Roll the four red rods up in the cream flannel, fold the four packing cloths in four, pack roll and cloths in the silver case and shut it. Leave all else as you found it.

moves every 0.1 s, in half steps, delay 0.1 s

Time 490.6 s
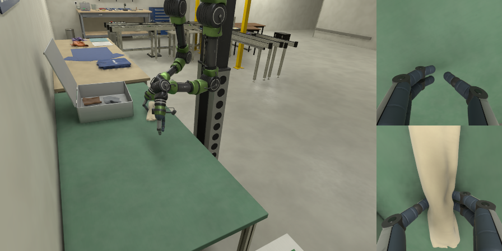C530 R437698639502600500599498510041t500471644i512530647m488530646e493615712 L468668520500600500497500400016t500517646i512484647m488484647e536621591

Rt500489502m500504500
Rt500491501i500501500m500501500
Ri500499500m500499500
Rt500497501i500498500m500498500
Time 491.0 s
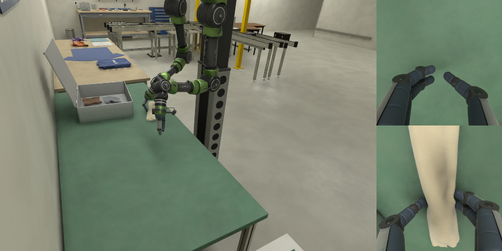C530 R437698639501600500600499510053t500464646i512534647m488534647e493615712 L468668520500600500497500400016t500517646i512484647m488484647e536621591

Rt500503499i500497499m500497499
Rt500514497i500491498m500491498
Rt500524493i500483496m500483496
Rt500528491i500480495m500480495
Rt500494502i500504501m500504501
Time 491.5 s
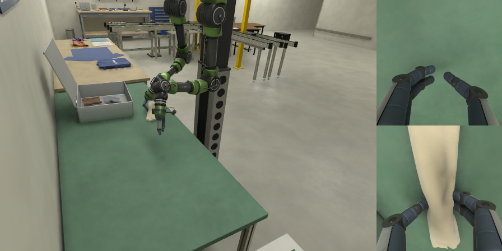C530 R437698639502600501599498510035t500475643i512527645m488527645e493615712 L468668520500600500497500400016t500517646i512484647m488484647e536621591

Rt500492503i500504502m500504502
Rt500491503i500505502m500505502
Rt500492502i500503501m500503501
Rt500493502i500501500m500501500
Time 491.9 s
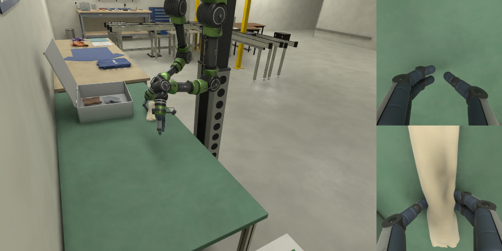C530 R438698639501600500600498510045t500469645i512531647m488531647e493615712 L468668520500600500497500400016t500517646i512484647m488484647e536621591

Rt500499500i500498499m500498499
Rt500507499i500493499m500493499
Rt500516495i500488497m500488497
Rt500524492i500483495m500483495
Rt500519494i500486496m500486496
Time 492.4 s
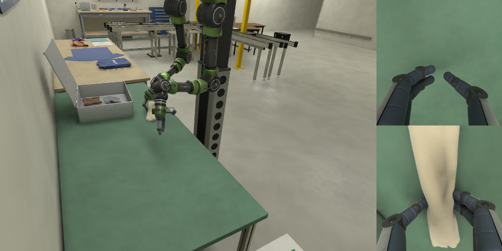C530 R437698639501600500600498510036t500474644i512527646m488527646e493615712 L468668520500600500497500400016t500517646i512484647m488484647e536621591

Rt500523492i500481495m500481495
hold
Rt500523491i500480494
Rt500524491m500480494
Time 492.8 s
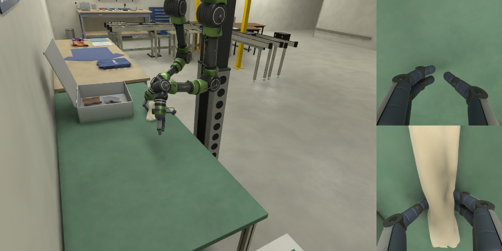C530 R437698639502600501599498510034t500475644i512527646m488527646e493615712 L468668520500600500497500400016t500517646i512484647m488484647e536621591

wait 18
R502500501
hold
R502496501
R502494501
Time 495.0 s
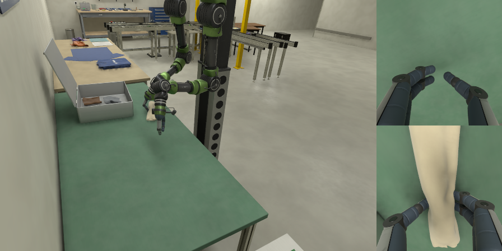C530 R437698639502600501599498510034t500475644i512527646m488527646e493615712 L468668520500600500497500400016t500517646i512484647m488484647e536621591

R502490501
R502488501
R502486501
R502486501
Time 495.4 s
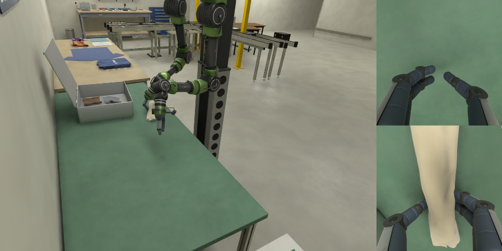C530 R437696639502600500599498510031t500477643i512525646m488526646e493614713 L468668520500600500497500400016t500517646i512484647m488484647e536621591

R502492501t500518494i500483495m500483495
R504496505t500511497i500488497m500488497
R503496502t500505500i500493499m500493499
R503494502t500502501i500497500m500496500
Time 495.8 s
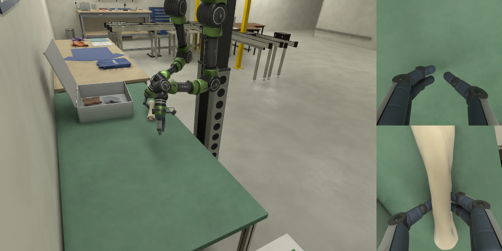C530 R437694639502600500599498510014t500486641i512517644m488518644e494614713 L468668520500600500497500400016t500517646i512484647m488484647e536621591

R502494501t500499502i500500501m500500501
Rt500498502
Rt500500502
Rt500501500i500498500m500499500
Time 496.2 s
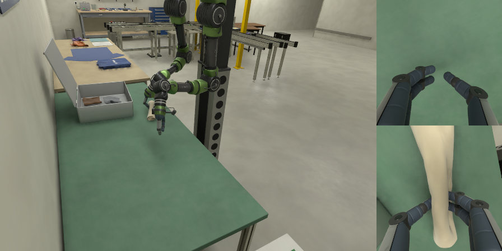C530 R437693639502600501599498510017t500483644i512517645m488517645e494614713 L468668520500600500497500400016t500517646i512484647m488484647e536621591

Rt500503499i500497500m500498500
Rt500504499i500496500m500496500
Rt500504499
Rt500505499i500496499m500496499
